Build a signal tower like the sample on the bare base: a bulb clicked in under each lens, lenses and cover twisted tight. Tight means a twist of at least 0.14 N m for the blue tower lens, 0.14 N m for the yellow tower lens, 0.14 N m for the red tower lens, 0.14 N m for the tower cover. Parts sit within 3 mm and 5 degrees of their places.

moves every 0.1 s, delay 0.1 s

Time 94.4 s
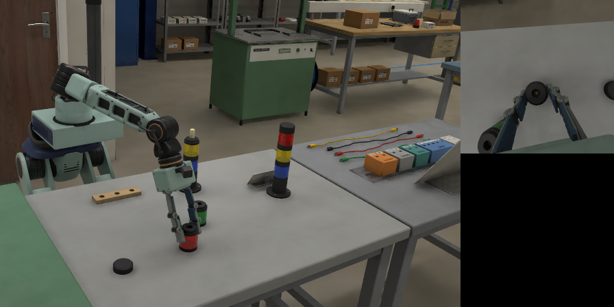C523 R482685553530592475436500423048e388607617

hold
R500491501500497500500
R500482504500494500500
R498473512500492500500
R497468522500490500500
R497465531500489500500e480478503
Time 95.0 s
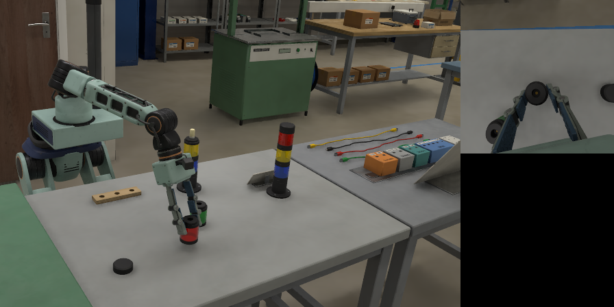C523 R482676556532592478443500418048e383601618

R497465536500488500500e479478504
R497466538501488500500e481478506
R496466541501488500500e482479507
R496468541501488500500
R497469541501488501500
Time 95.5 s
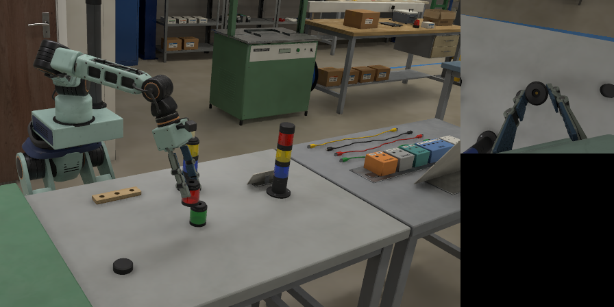C523 R480656579537592485465499406048e372589621

R497469542501487501500
R497470543501488500500
R496471543501488500500e487487507
R496472544501488500500e489489507
R496474544501488500500e491489507
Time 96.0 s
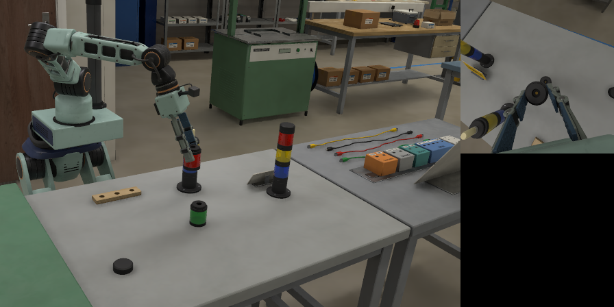C523 R478640602539592494487500401048e365579626

R497474545500488500500e493489508
R496476546500488501500e495490507
R496479546501488501500
R496482549501487500500
R497489547501488500500
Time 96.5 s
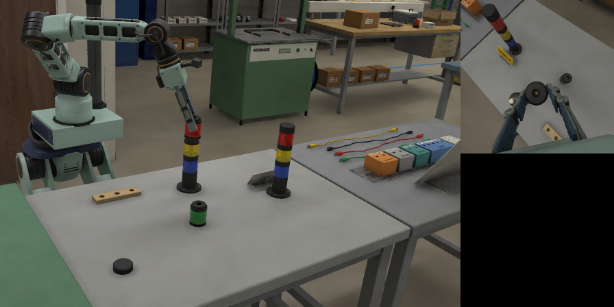C523 R476628627539592503509499400048e362573631

R497503541501488500500
R498518530501488500500
R499525515501490500500e501515488
R500524505501492500500
R500516501501495500500
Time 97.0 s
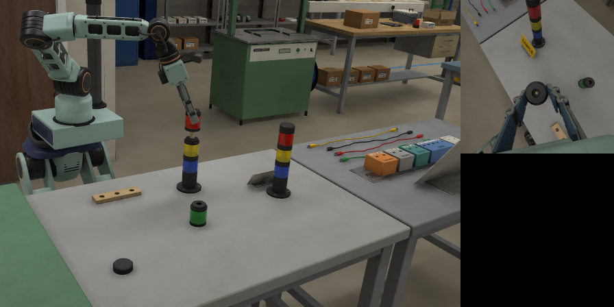C523 R476636641537592511528500404048e362577628

R500507500500498500500
R500502500
hold
hold
hold
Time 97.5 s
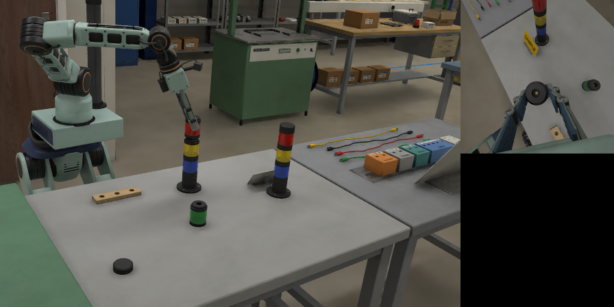C523 R476638641537592512530500405048e362578627

R500500499
R499502499
R499504500
R499505500
R499504500
R499504500
R500504500
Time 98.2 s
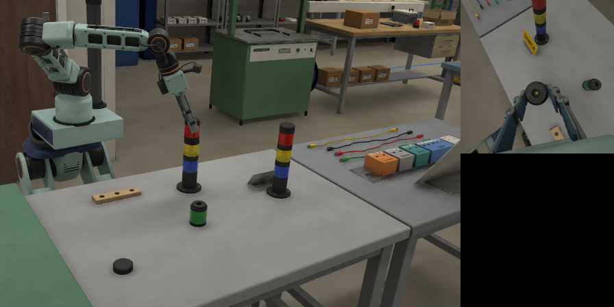C523 R475640641537592512530500405048e361578627

R500505500
R500505500
R499503500
hold
hold
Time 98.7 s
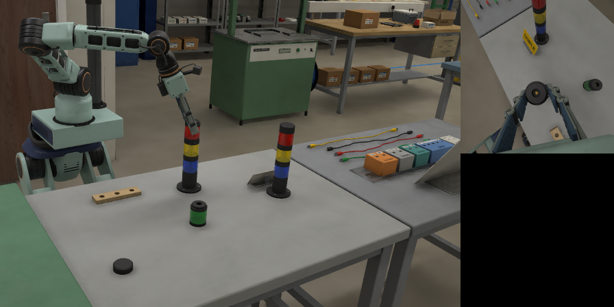C523 R475641641537592512530500405048e361579627

R499502500500506500500
R500501501500512500500
R500501501500516501500e498484512
R500501501500518500500
R500501501500519500500
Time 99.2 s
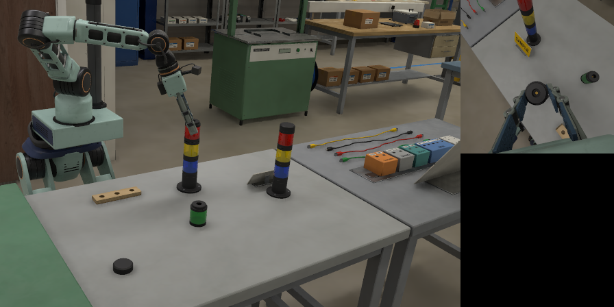C523 R475641641539592502504500400048e360572632

R500501502500520501500
R500501502500520501500
R500501502501519500500e506481521
R500502502501519500500
R500502502501519501500
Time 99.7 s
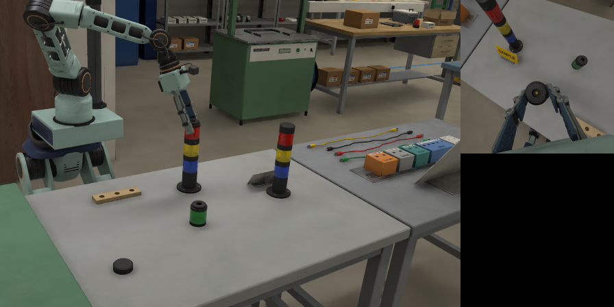C523 R475641641537592487468500405048e363560644

R500502502501520501500
R500502502501520501500e513485521
R500502502501519501500
R501502502502519501500
R501502502502520500500
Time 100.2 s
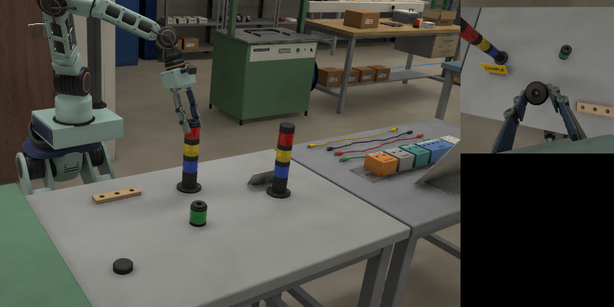C523 R476641641531592475439499421048e370551657

R501503503501520500500
R501503502501519500500e516496512
R501503502502519500500
R501503502502519500500
R501503502502519500500
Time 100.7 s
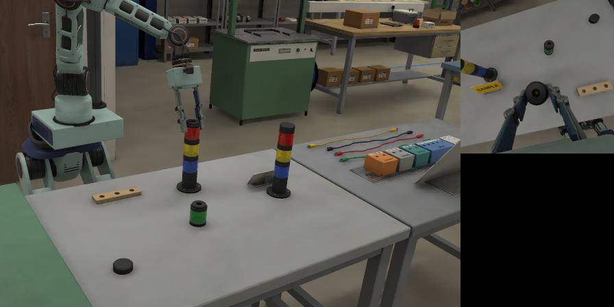C523 R476641642520592465414499449048e379548665

R501504502502517500500
R501504502502515500500
R501504502502511500500
R501504502502507500500
R500504502502503500500
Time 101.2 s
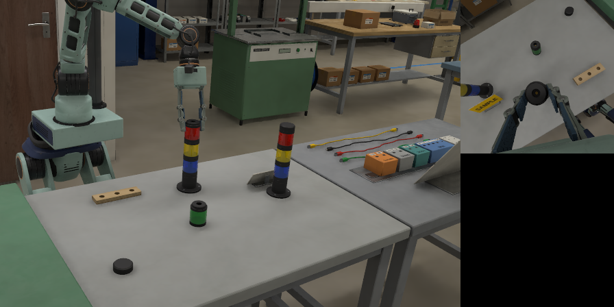C523 R476641642511591461404499471048e385549666

hold
hold
R500500500500500500500
hold
hold
hold
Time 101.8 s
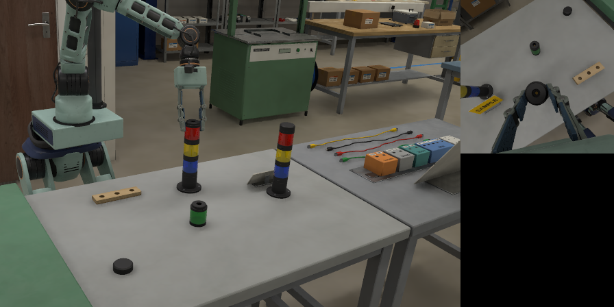C523 R476641642511591461404499471048e385549666

R501500500500500500518
hold
R500500500
hold
R500497501501500500500
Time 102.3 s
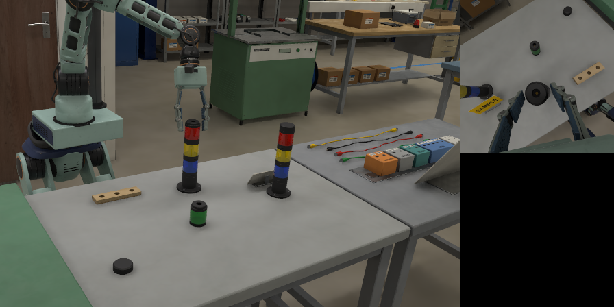C523 R476641642511591461404499471066e385549666

R500490501502500500500
R499481499
R498472494500498500500
R496471483500497500500
R491481466500497500500e486500494
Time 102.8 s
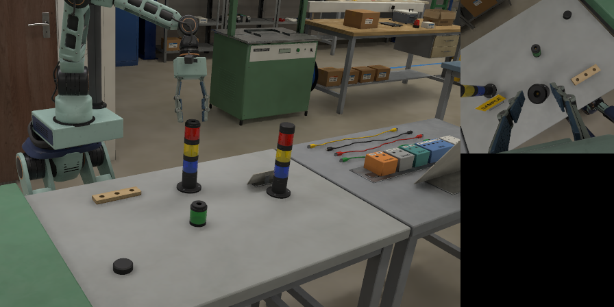C523 R475629637513592463405500468066e381547669

R488494453500497500506e486503486
R487505448500496500500e487506482
R487510449499496500500e489508479
R487513450499497500500
R487515450499497500500
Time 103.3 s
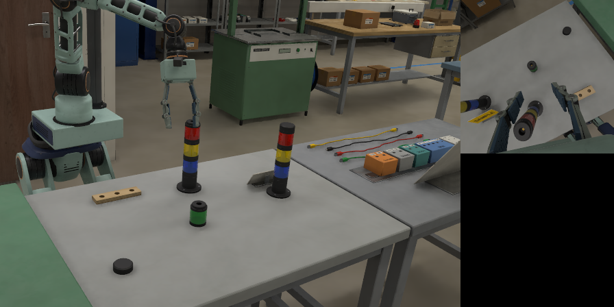C523 R467633610515592464408500462072e374551659

R487517450500497500500
R487518450500497500500e491516474
R487518452499497499500e491517474
R486520451499497500500e491519474
R487521452499496500500e493520474
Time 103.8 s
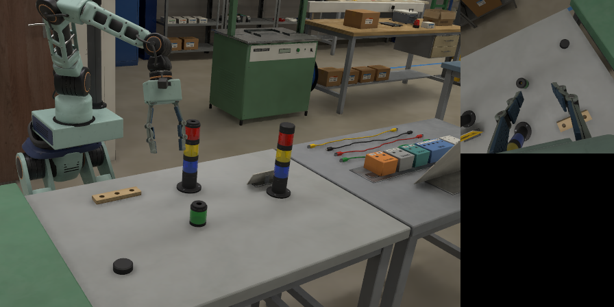C523 R461642586517592465410500457072e370560645

R488522453499496500500e494522475
R487522452499497499500e495524475
R487522452499497499500e496525476
R488523453499497500500e497526477
R488524454499497500500e499529477
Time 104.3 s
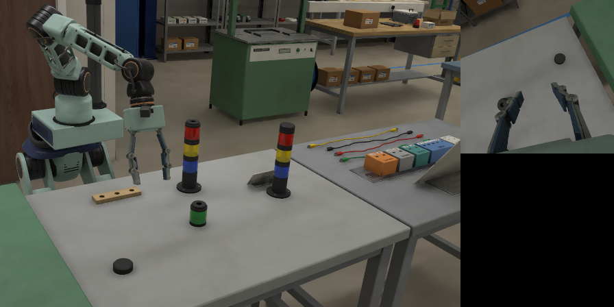C523 R454654560519592467413500450072e368574631

R488525454499497500500e500531478
R489525455499497499500
R489526455499497500500
R488527456499497500500
R489528459499497500500
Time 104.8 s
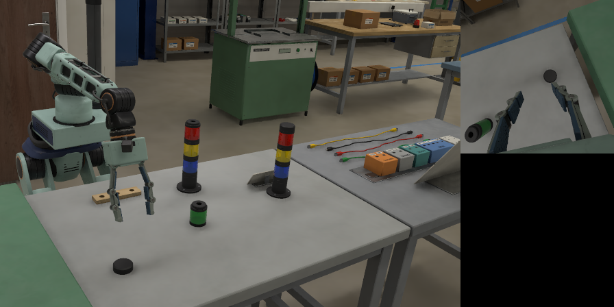C523 R447668536521593468417500445072e370592619

R490527464499497500500
R494523474
R497518483498499499500
R499510492498499499500
R500503497
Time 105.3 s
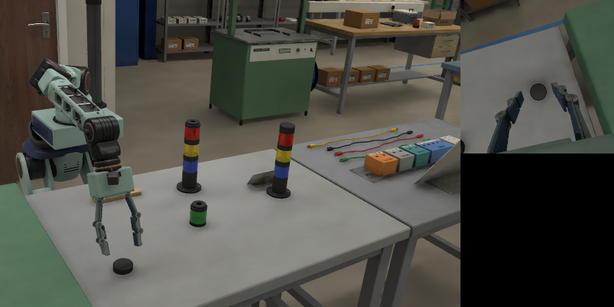C523 R443680523523592469419500442072e374606615

hold
hold
hold
hold
R501505501500500500496
R502511502
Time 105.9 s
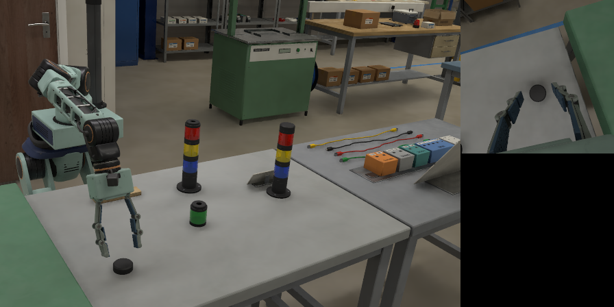C523 R443680523523592468419500442072e374606615

R502515502
R502516501e499510497
R501516500
R500516500
R500511500
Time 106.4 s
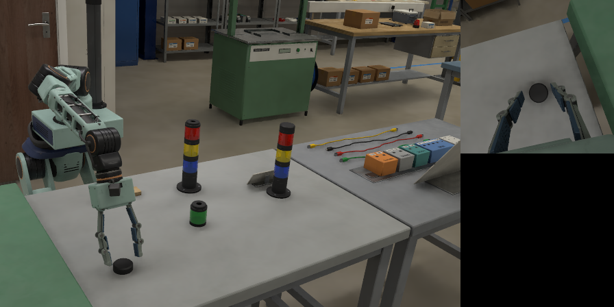C523 R444688523523592468419500442068e374610613

R500507501
R500503500
hold
hold
R500500501500500500471
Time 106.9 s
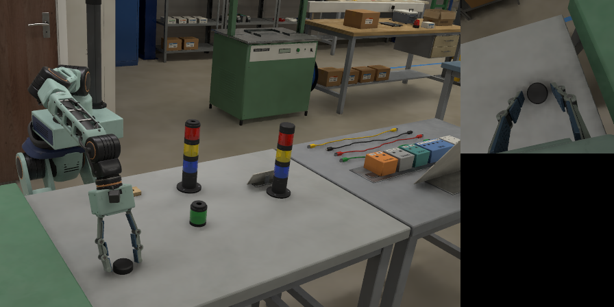C523 R444691523523592468419500442068e374611613

hold
R500500500
hold
hold
hold
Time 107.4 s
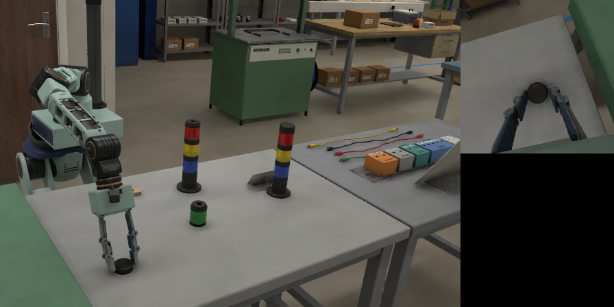C523 R444691524523592468419500442049e374611613

hold
hold
R500492501500497500500
R501482504500494500500
R503473513500492500500
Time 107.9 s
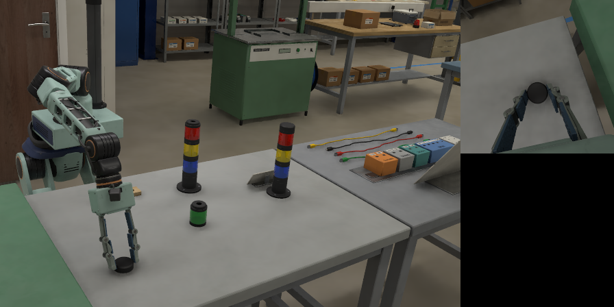C523 R445687524524592469421500438048e373609614

R505469523500490500500
R508467532501488500500
R510467538501487500500e481475508
R511469542501487500500e482476509
R511471542501487500500e484477510
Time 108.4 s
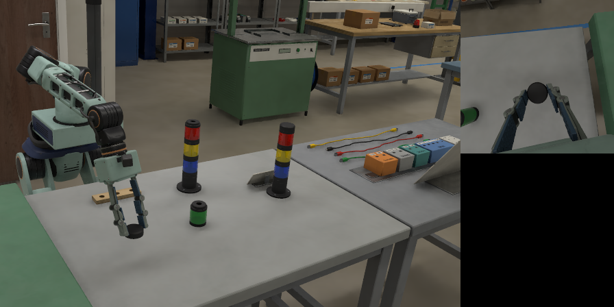C523 R450669544531592475438500421048e363594618

R511472544501487500500e486478511
R511474544501487500500e488480511
R511474544501487500500e489482511
R511474545501487500500e491483510
R512476545501487500500e493485510
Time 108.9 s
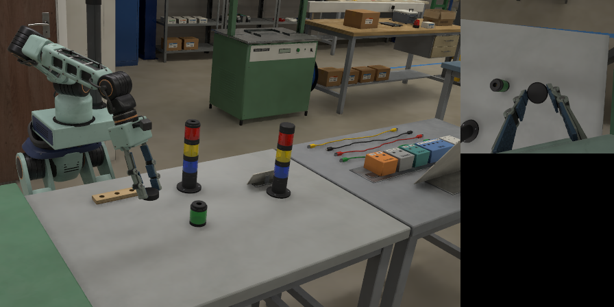C523 R455656566536592483457500410048e356583625

R512476545501487500500e494487509
R512476545501487500500e495488509
R512477545501487500500e497488508
R512478546500486500500e498489508
R512479545500487500500e499491507
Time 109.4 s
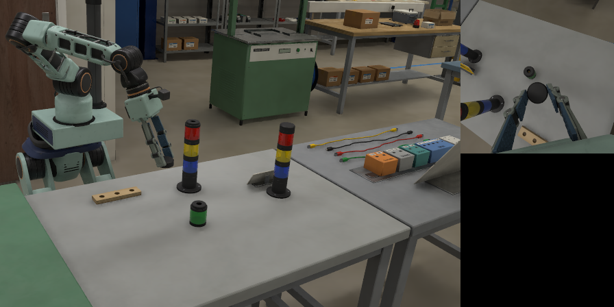C523 R462643590539592492480499402048e354575630

R512478545501487500500e501492506
R512479546501487500500e503493506
R512480547501487500500e504493506
R512481547501487500500e506494505
R513482547501487500500e508494503
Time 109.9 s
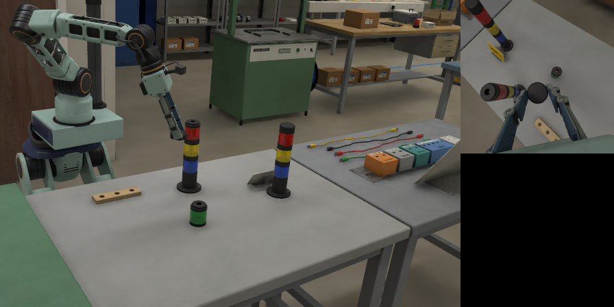C523 R468632615539592501504500400048e355570634

R513483548500487500500e509495503
R513485547500488500500
R511490544501488500500
R508500533501490500500
R505508520501492500500
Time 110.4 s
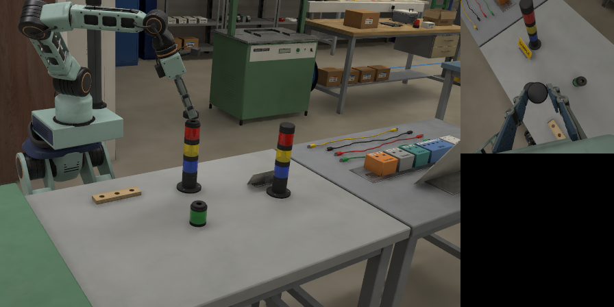C523 R475626638538592510526500403048e360568636

R503508509
R501505502500498500500
hold
hold
hold
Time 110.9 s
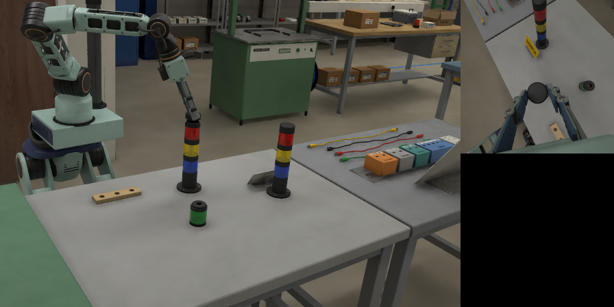C523 R475629641537592512530500405048e361569634

R500501500
R500503500
R500505500
R501505500500500499500
R501504500
R500504500
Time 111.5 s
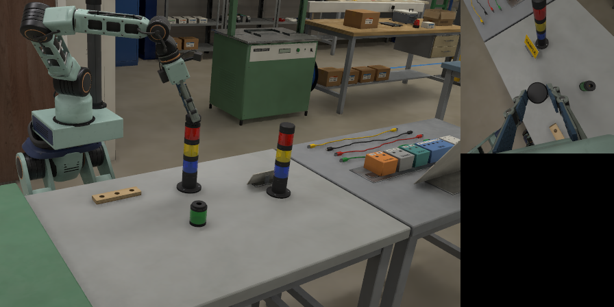C523 R476631641538592512530500405048e361570634

R499505500
R500505500
R500504499
hold
hold
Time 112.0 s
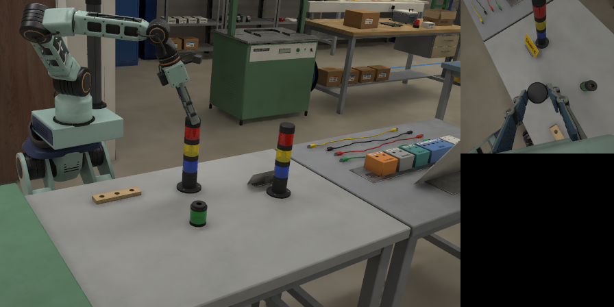C523 R475633641538592512530500405048e361570634

R500501500500506500500
R500501500500512500500e497490510
R500501501500516500500
R500501501500518500500
R500501501500519500500
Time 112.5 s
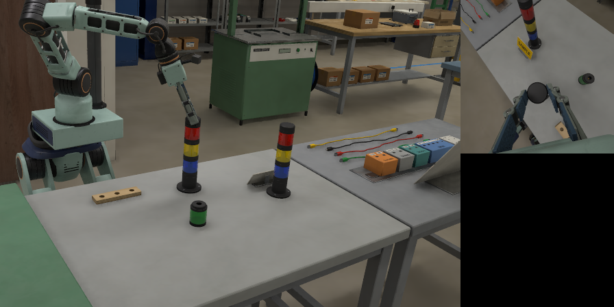C523 R475633641540592504508500400048e360564640

R500501501500520501500
R500501501500520501500
R500501502500520500500e506482525
R500501502500519500500
R501501501501519500500
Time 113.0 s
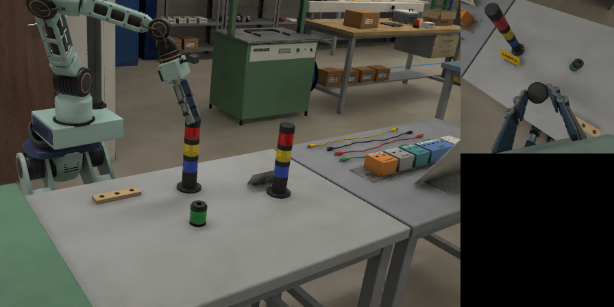C523 R475633641538592488471500404048e362553654

R501501502501519501500
R501501502501519500500
R501502502501519500500
R501502502501519500500
R501502502501519500500
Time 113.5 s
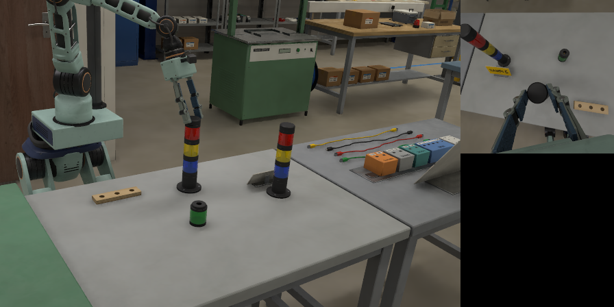C523 R476633642530592474435500424048e370546669

R501502502501519500500
R501502502501519500500e514499506
R501503502501519500500
R501503502502519500500
R501503502502520500500
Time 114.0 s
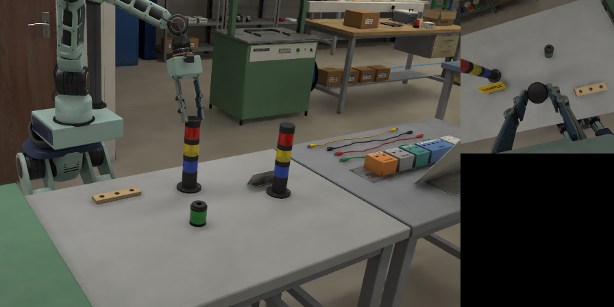C523 R476633642519592465412500452048e378545674

R502503502502520500500
R502503502501519500500
R501503502501515500500
R501503501501510500500
R501503501501506499500
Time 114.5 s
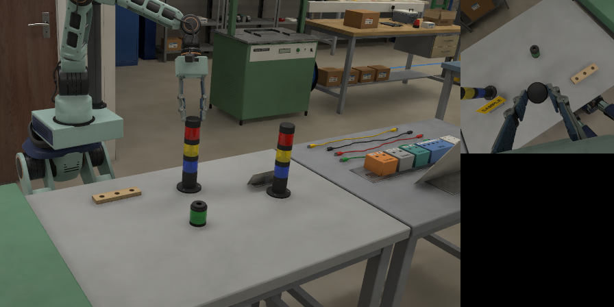C523 R476633642509592461403500476049e385546673

R501503501
hold
R501503501501502500500
R501500500500500500500
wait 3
R500500500500500500518
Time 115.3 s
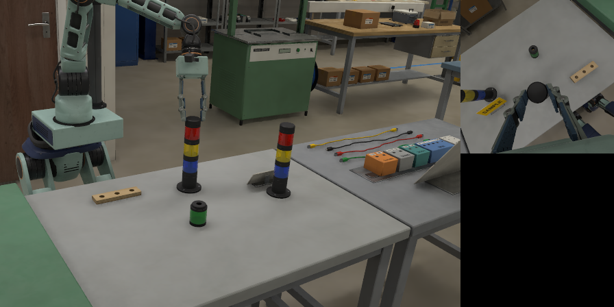C523 R476633642509591461403500476048e385546673

hold
hold
hold
R500500500500500500513
R500494500501502500500
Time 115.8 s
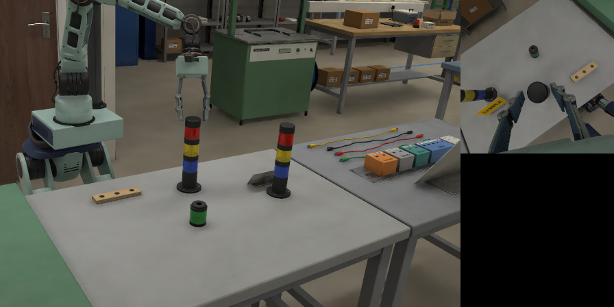C523 R476633642509591461403500476072e385546673

R500486501
R499475504
R499466507
R497467511
R497475513
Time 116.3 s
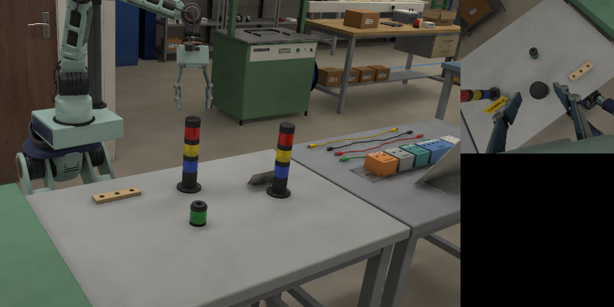C523 R476619645509592461402500478080e382544678

R498485511
R499493506
hold
hold
hold
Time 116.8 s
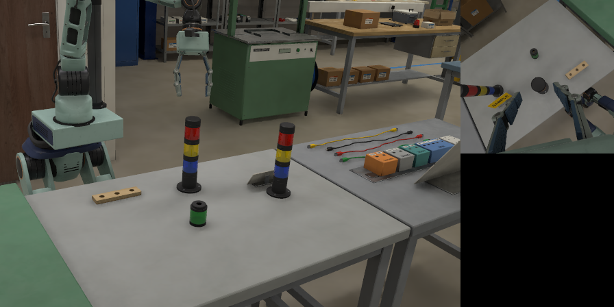C523 R475615648509592461402500478080e381543681

hold
hold
hold
hold
hold
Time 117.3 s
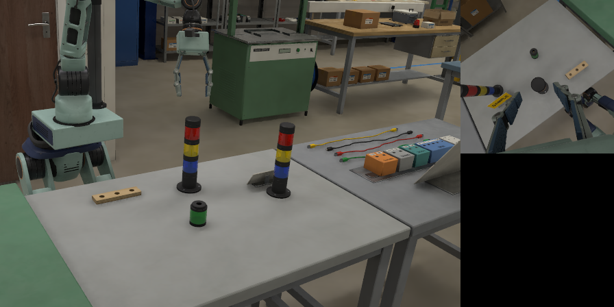C523 R475615648509592461402500478080e382544681

hold
hold
hold
hold
hold
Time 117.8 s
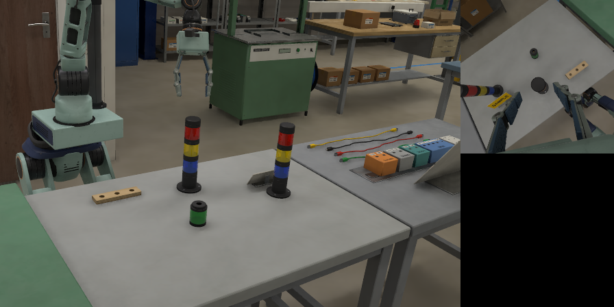C523 R475615648509592461402500478080e382544681

done
